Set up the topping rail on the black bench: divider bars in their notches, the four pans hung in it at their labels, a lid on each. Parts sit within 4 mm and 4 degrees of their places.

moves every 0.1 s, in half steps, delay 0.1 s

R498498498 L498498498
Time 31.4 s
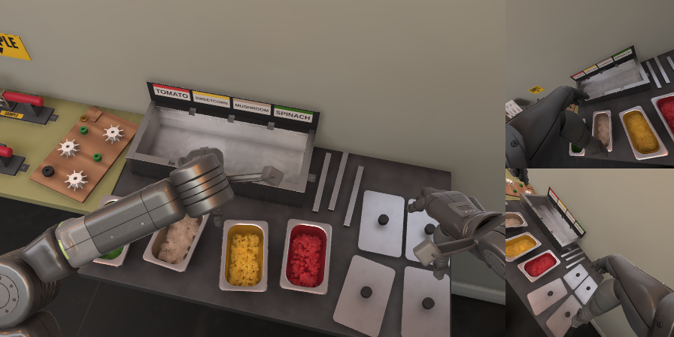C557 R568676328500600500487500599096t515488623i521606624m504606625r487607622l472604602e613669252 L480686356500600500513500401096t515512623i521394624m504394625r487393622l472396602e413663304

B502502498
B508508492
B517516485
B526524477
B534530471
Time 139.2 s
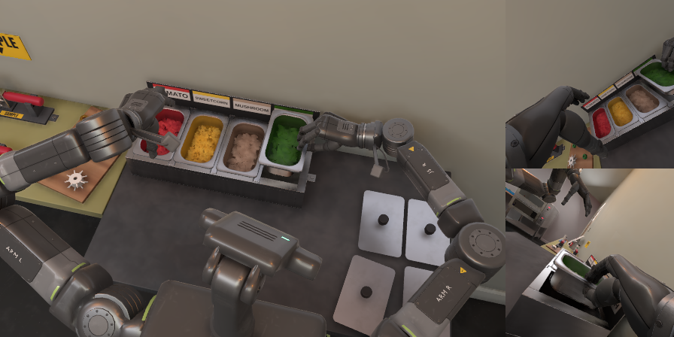C557 R530736417438577514426437524000t515539623i524554625m507554625r490543556l478542551e605711335 L451691398506597525477526406096t515512623i521394624m504394625r487393622l472396602e372687354

R499516498497500490500
R499510498499500489500
R499506498499500489500
R499504498499500489500
R497502499498500492500
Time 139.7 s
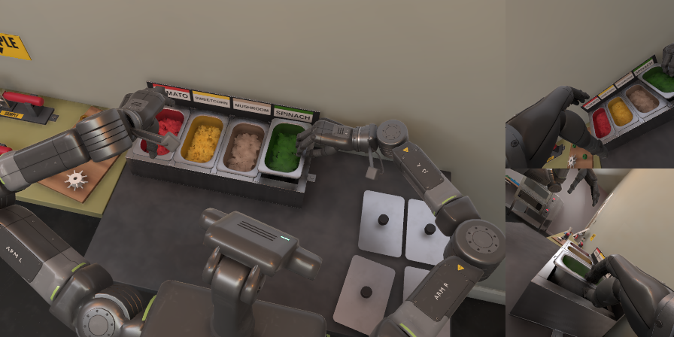C557 R530742417446583513421445525000t515539623i524554625m507554625r490543556l478542551e604709336 L451691398506597525477526406096t515512623i521394624m504394625r487393622l472396602e372687354

R496500497498500492500
R499498498499500494500
R499498498499500494500
hold
hold
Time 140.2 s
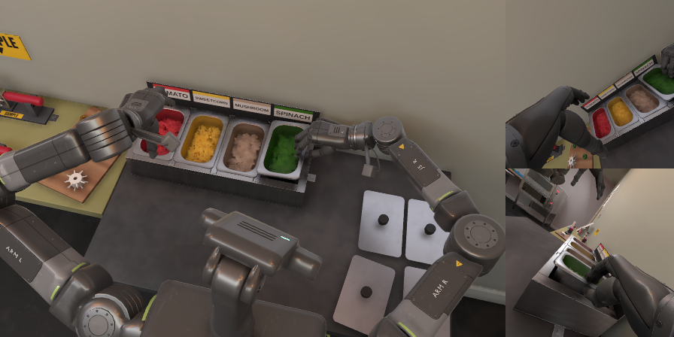C557 R530743417452587511417451526000t515539623i524554625m507554625r490543556l478542551e602706337 L451691398506597525477526406096t515512623i521394624m504394625r487393622l472396602e372687354

R501496497
hold
hold
R501496497500500500500t501508497i499496498m499494497
R503494496t500501500i500499500m500499500
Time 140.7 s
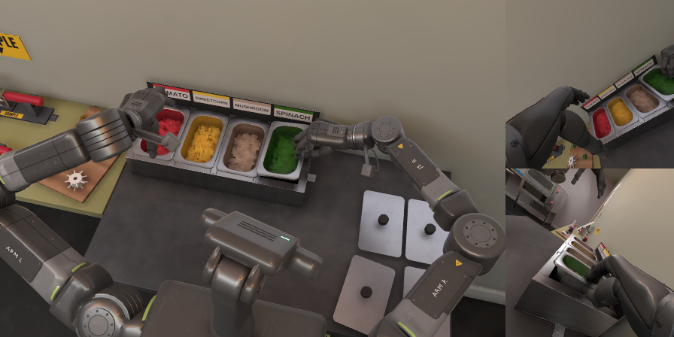C557 R529743417453588511416452526000t515539623i524554625m507554625r490543556l478542551e602706337 L451691398506597525477526406096t515512623i521394624m504394625r487393622l472396602e372687354

R504492498t500499500i500501500m500501500
R505492497t500499500i500502500m500501499
R505492497t500499499i500502500m500502499
R504492495t500499499i500503500m500502499
R504492495t501493500i500509500m500510500r500500503l501498502
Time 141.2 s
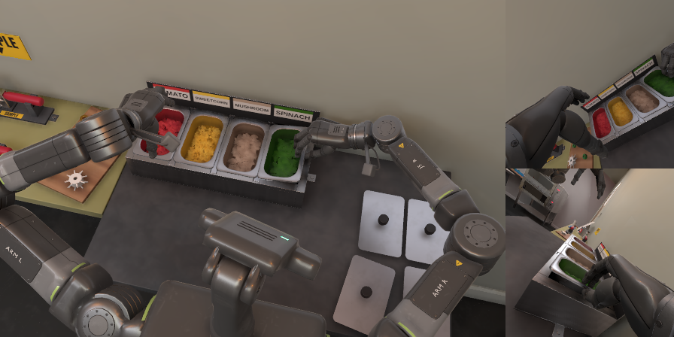C557 R530742417453588511416452526008t514534624i524557625m507557625r490543556l478542551e603705337 L451691398506597525477526406096t515512623i521394624m504394625r487393622l472396602e372687354

R503494496t501486500i499514500m500516500r500499504l500499502
R503496496t501485500i499514500r500498507l501498506
R504496498t500492500m500508500l500499505
R504494498r500500504l500499503
R505492497r500500502l500500502
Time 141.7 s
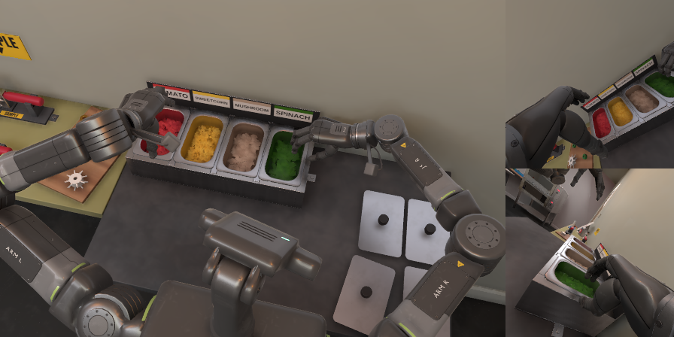C557 R531741417453588511416452526037t515520624i523572625m507573625r490541563l479540557e603705337 L451691398506597525477526406096t515512623i521394624m504394625r487393622l472396602e372687354

R507480496r500500502l500500502
R513468491
R523462476501500497500r500500502
R536466458499502494500r500499501l501500501
R551486434497502490500
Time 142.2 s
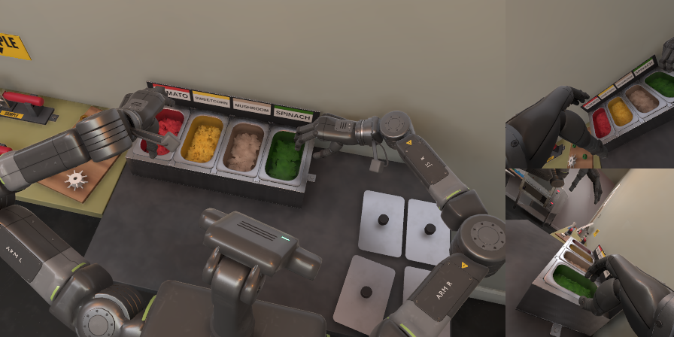C557 R533736415453588511416452526037t515521624i523573625m507573625r490541565l478540559e605702334 L451691398506597525477526406096t515512623i521394624m504394625r487393622l472396602e372687354

R559506419495502487500
R564518411495504487500
R563520410497504486500
R563520410497502486500
R563520410494502485500
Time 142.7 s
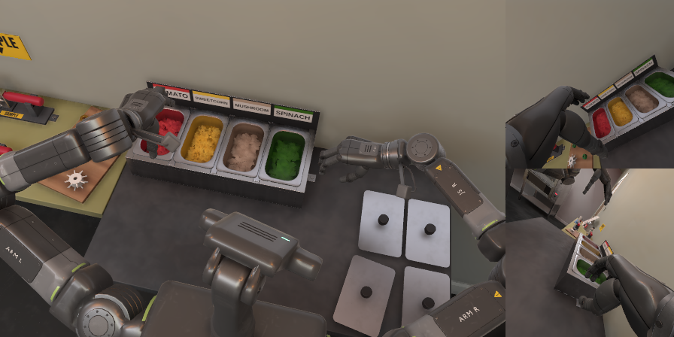C557 R548738396463592510413462530037t515521624i523573625m507573625r490540566l479540559e617699315 L451691398506597525477526406096t515512623i521394624m504394625r487393622l472396602e372687354

R561520411494502485500
R561520411495502487500
R562520412495502487500
R563520410495502487500
R561520411494502485500
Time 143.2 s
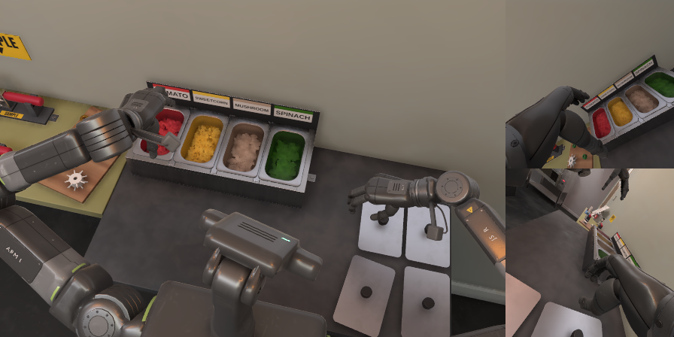C557 R565744373475597507409474533037t515521624i523573625m507573625r490540566l479540559e624701292 L451691398506597525477526406096t515512623i521394624m504394625r487393622l472396602e372687354

R561520411494504485500
R559518411494504485500
R561520411495502487500
R561520411495502487500
R562520412494502485500e479538414
